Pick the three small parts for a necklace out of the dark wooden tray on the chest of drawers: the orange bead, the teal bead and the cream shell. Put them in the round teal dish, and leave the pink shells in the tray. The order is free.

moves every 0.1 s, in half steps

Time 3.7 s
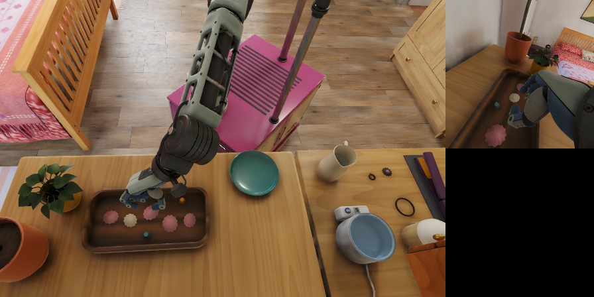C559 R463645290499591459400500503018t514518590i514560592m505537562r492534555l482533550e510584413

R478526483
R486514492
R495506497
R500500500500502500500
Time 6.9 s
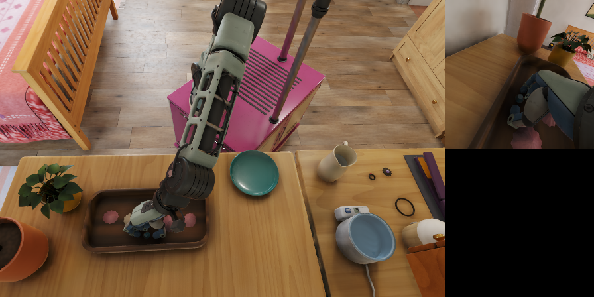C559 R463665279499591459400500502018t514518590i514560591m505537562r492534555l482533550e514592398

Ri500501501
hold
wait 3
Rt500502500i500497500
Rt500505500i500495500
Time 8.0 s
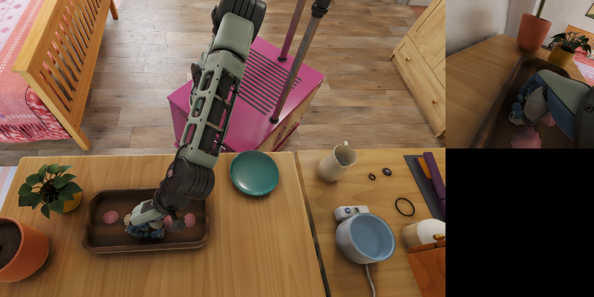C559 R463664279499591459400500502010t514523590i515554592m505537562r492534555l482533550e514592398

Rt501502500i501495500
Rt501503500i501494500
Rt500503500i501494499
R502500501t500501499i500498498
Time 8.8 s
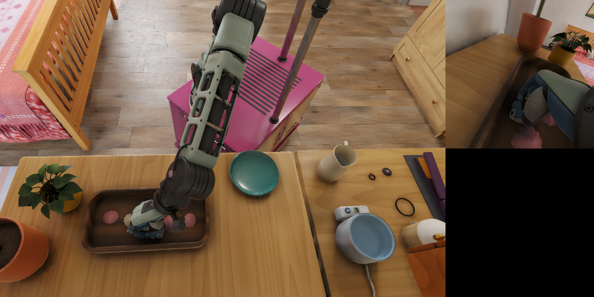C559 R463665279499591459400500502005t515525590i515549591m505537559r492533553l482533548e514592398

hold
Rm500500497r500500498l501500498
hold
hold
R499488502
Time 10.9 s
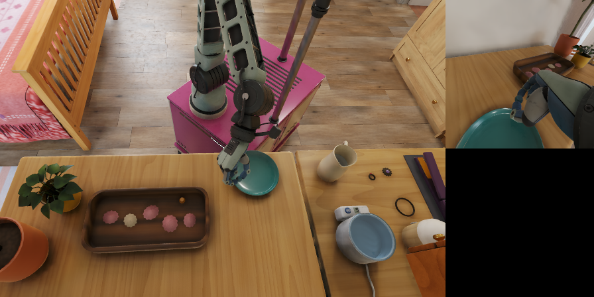C559 R522652314530587461422500438005t514525590i515549592m505537556r492534550l482534545e498576445

R565526539498486499500
R553528532
R541526526
R531520518
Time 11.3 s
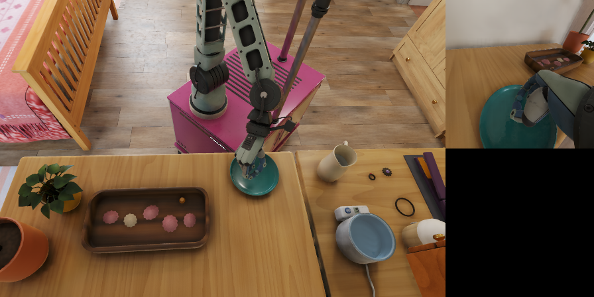C559 R533658321533587462426499433005t514525590i515549592m505537556r492534550l482534545e498576446

R524514514
R512506507
hold
hold
hold
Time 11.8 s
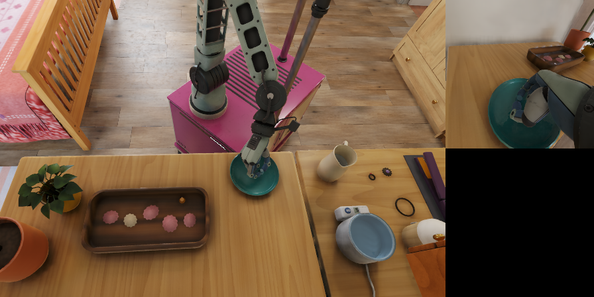C559 R536660323533587463426500433005t514525590i515549592m505537556r492534550l482534545e499576446

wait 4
R500502500
R500504496
R501506494
R500508496
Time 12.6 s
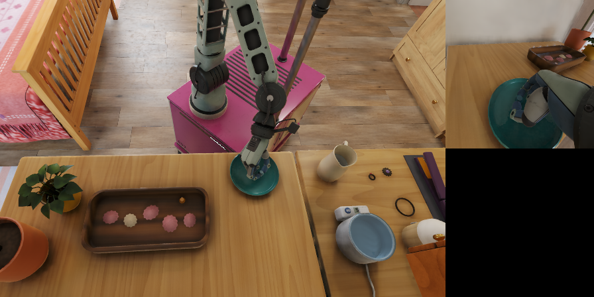C559 R536661322533587463426500433005t514525590i515549592m505537556r492534550l482534545e500576445

R499510497
R500510500
R501508503
R501508503
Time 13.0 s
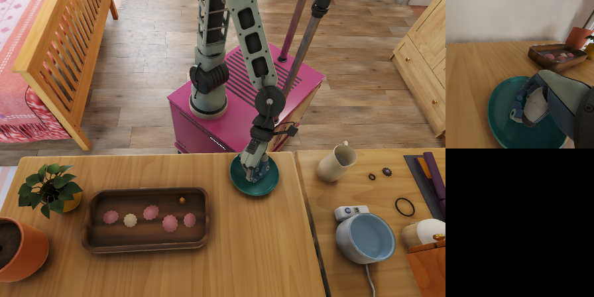C559 R536664321533587463426499433005t514525590i515549592m505537556r492534550l482534545e501576444

R502510501
R502510501
hold
R499500502501500498500
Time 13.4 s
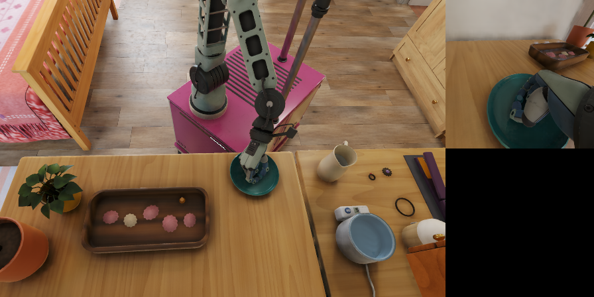C559 R536666321533587463426500433005t515525590i515549592m505537556r492534550l482534545e502577443

hold
R502498501
R502498501
Rt500502499i500498500
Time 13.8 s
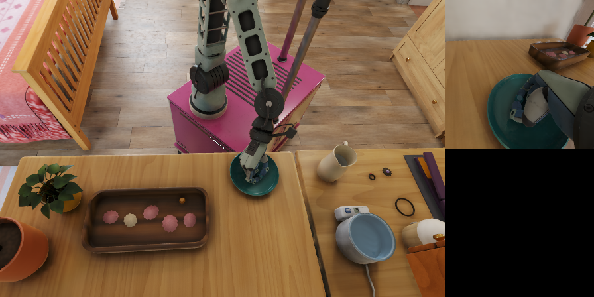C559 R536665321534587463426500433005t515525590i515549592m505537556r492534550l482534545e502577443

Rt500501500i500499500
R500496500t500498500i500501500
Rt500497500i500503499
R501488503t500496500i500504499
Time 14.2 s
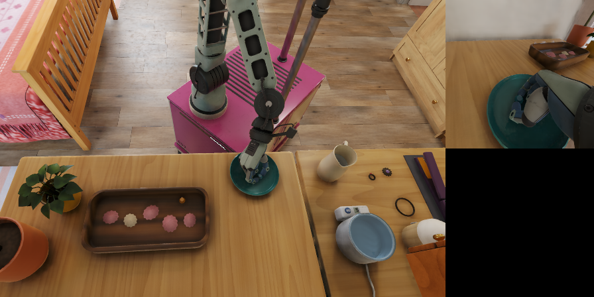C559 R536665321534587463426500433008t514523591i515551592m505537556r492534550l482534545e502577443

R501472503t499494500i499508500m500500501r500500501l500500501
R496454500501500503500t500497500m500500504r500500503l500499502
R487440495508504507500t500499500i499504500m500500505l500499503
R472438489516508509500t500501500m500500504r500500503l500499503
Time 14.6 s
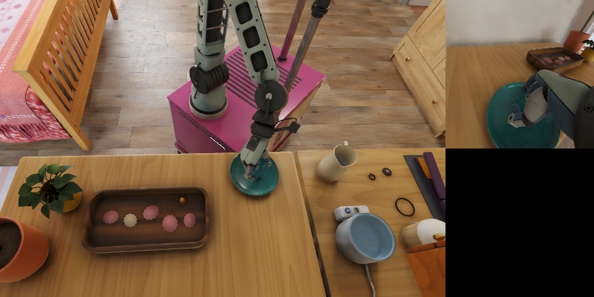C559 R535657321531588465425500434016t514519591i514559592m505537559r492534552l482533547e499576445

R456454484524512511500m500500503
R448472482526514515500r500500502
R449482480528516516500l501500501
R450490478528516516500
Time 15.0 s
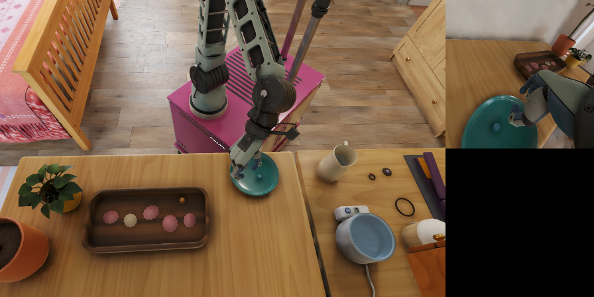C559 R524650317519596480418504442015t514520591i514559592m505536562r492534555l482533549e503577440

R452492479528514516500r500500501e539510451
R453494482528514516500
R457496482528516516500
R454498480528516516500
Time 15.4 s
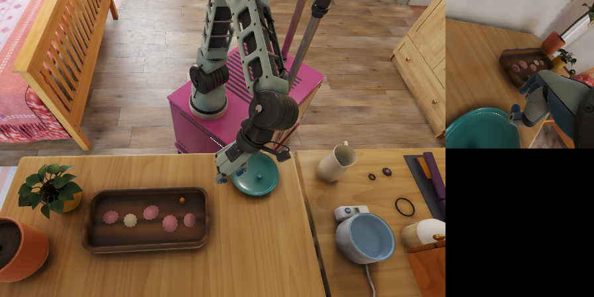C559 R513649313507600499412506453015t514520591i514559592m505536562r492534555l482533550e511579429

R455498481528514516500
R451498481530514517500
R449500480530516517500
R445502480528516516500
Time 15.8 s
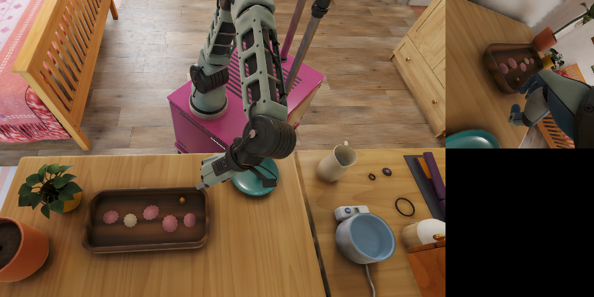C559 R502649309496598521407504464015t514520591i514559592m505536562r492534555l482533550e517585415

R439504477528514516500
R437506478524512514500
R442508481516508509500
R449508485509506505500
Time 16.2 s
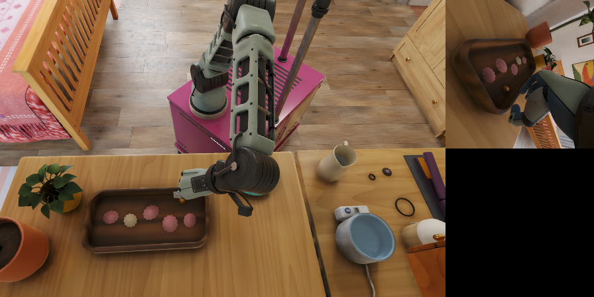C559 R489650305490592538404500473015t514520591i514559592m505536562r492534555l482533550e520591401

R459508488
R474508492
R488502498
R497498501
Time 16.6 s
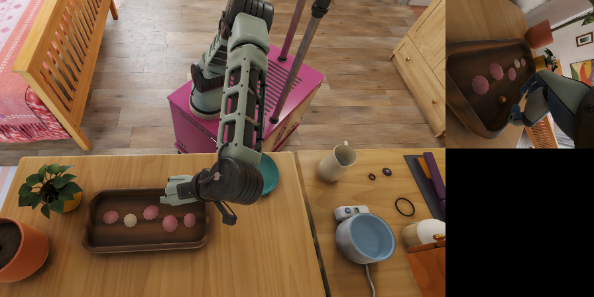C559 R482652303490591540403500475015t514520591i514559592m505536562r492534555l482533550e519593397

hold
R501498503
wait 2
R500516504t500498500i500502500
R497536505
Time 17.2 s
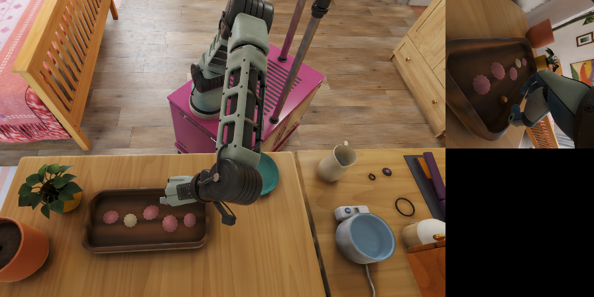C559 R482655303489591539403500475017t514519591i514560592m505537562r492534555l482533550e519593397

R498544503
R501540503
R501530503
R501520503
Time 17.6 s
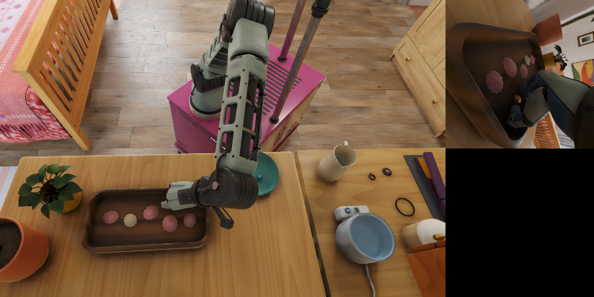C559 R482663303489591539403500475018t514518591i514561592m505537562r492534555l482533550e519594396

R501510503
R501504503
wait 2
Rt500505500i500495500
hold
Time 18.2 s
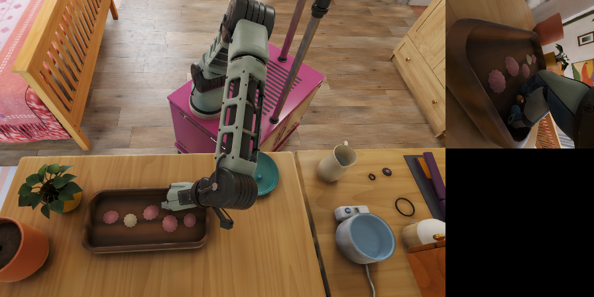C559 R482664303489591539403500475017t514518590i514560591m505537562r492534555l482533550e520594396

hold
R501502503i501496500
Ri501496501
Rt501502500
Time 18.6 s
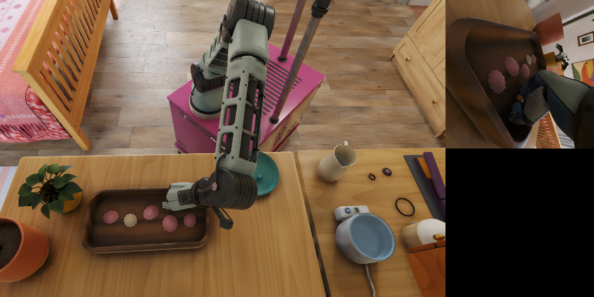C559 R482664303489591539403500475011t514523590i515556591m505537562r492534555l482533550e520594396

Rt501503500i500496501
Rt501503500i500496500
Rt500503500i500495500
Rt500503500
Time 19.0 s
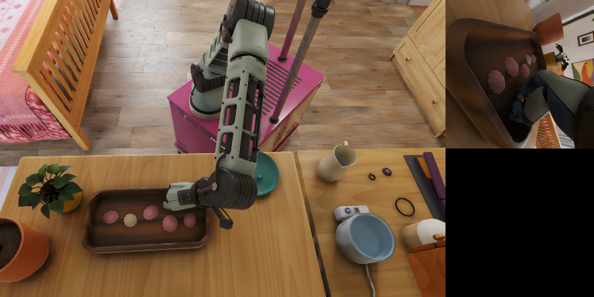C559 R482664303489591539403500475006t514526590i515552591m505536562r492534555l482533550e520594396

Rt500499500i500499500
Rt500501499i500498499m500500498r500500498l500500499
Rm500500497l500500498
Rt501502499i501497499r500500497
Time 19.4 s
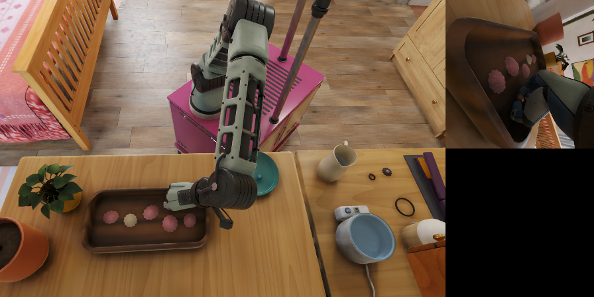C559 R482664303489591539403500475006t514526590i515552590m505537560r492534554l482533549e520594396

R502502501i500497500m500500497l500500498
hold
Rt501502500m500500497r500500498l500500498
R501492503
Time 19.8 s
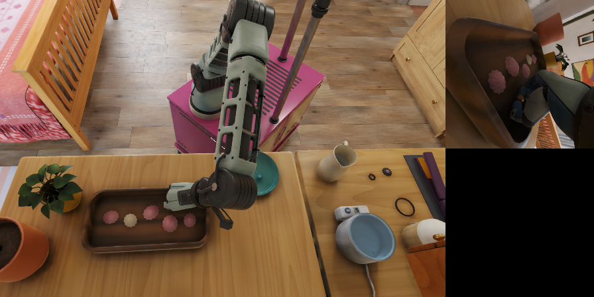C559 R482664303489591539403500475006t514526590i515551590m505537557r492534552l482533547e520594395

R501478503
R504456505498498499500t500503499r500501499l500501499
R509436505497498498500
R525432509489496496500m500500501
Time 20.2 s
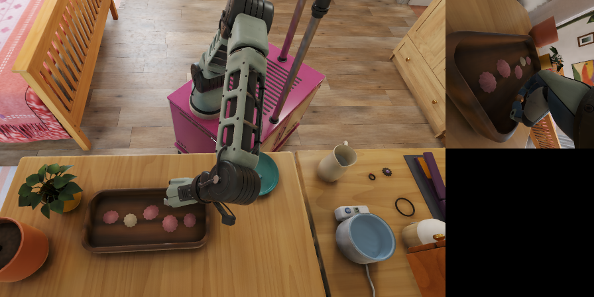C559 R483656303490592538404500474006t515526590i515551591m505537556r492534550l482534545e518592398

R548446516478490490500l500500501
R563464522471486486500
R563478522469486485500
R560488520470486483500
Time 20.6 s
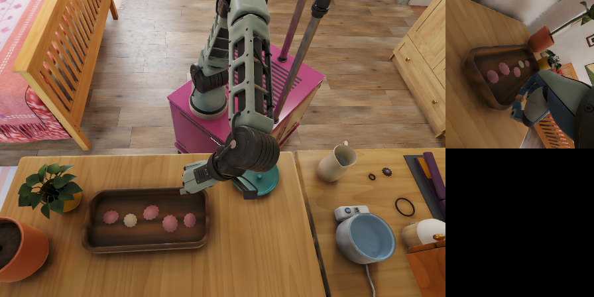C559 R495648306496598519406503465005t514526590i515551591m505536557r492535550l482534546e515585413

R558494519469486482500
R554498519468486484500
R554500519468486484500
R554500519468486484500
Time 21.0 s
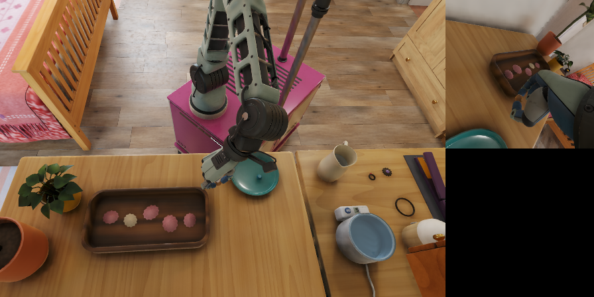C559 R507648309507600496411505454005t514526590i515551591m505536557r492535550l482534546e510580427

R555502520468486484500
R556506518468484484500
R558510519468484484500
R562516521469486485500
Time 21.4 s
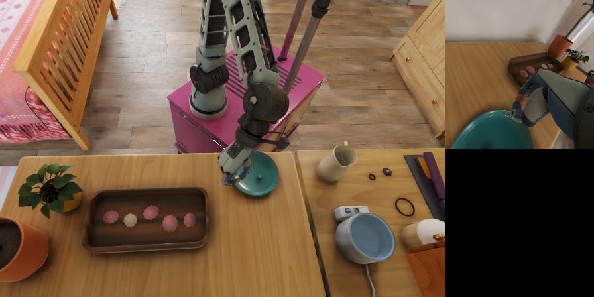C559 R520650312521594474417503444005t514526590i515551591m505536557r492535550l482534546e503577439

R563522520472488484500
R561530519477490487500
R551534515488494493500
R540532511495498497500
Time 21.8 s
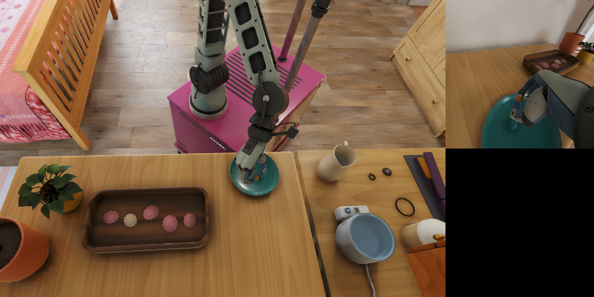C559 R533656316531587462422500438005t514526590i515551591m505536557r492535550l482534546e502577442

R527524506
R516514504
R508504502
hold
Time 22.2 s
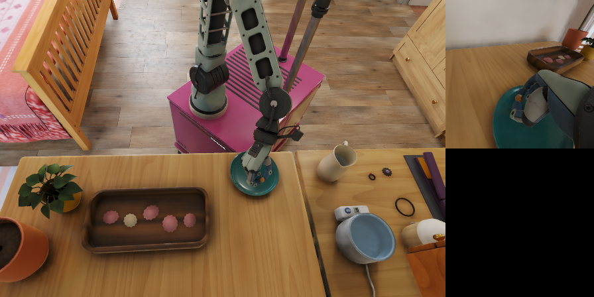C559 R536659316531587461422500438005t514526590i515551591m505536557r492535550l482534546e503577441

hold
R499498502
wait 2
R502504501
R503508502
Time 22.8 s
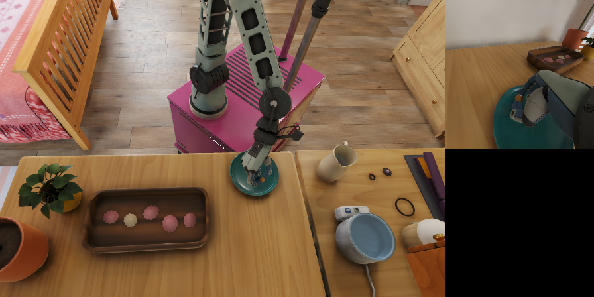C559 R536660316531587461422500438005t514526590i515551591m505536557r492535550l482534546e504577441

R503510502
R502510501
R502510501
R501510503
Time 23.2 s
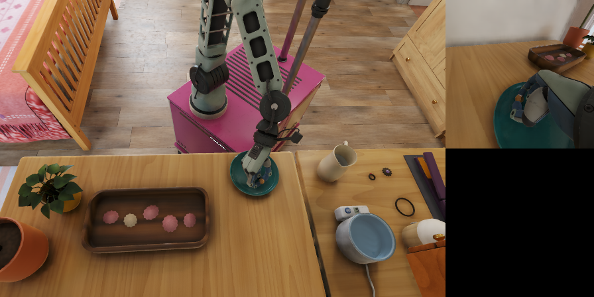C559 R537662316531587461422500438005t514526590i515551591m505536557r492535550l482534546e505577440

R501510503
R499510502
R500508500
R502506501
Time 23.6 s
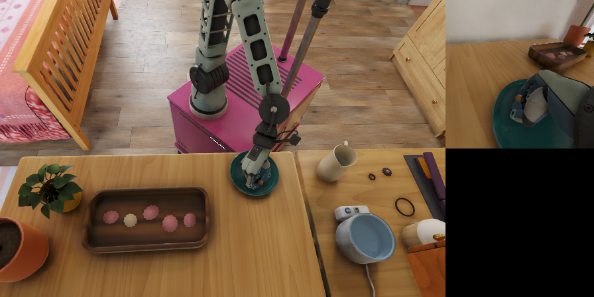C559 R537665316531587461422500438005t514526590i515551591m505536557r492535550l482534546e505577439

Rt501502500r500500501
hold
hold
Ri500498499
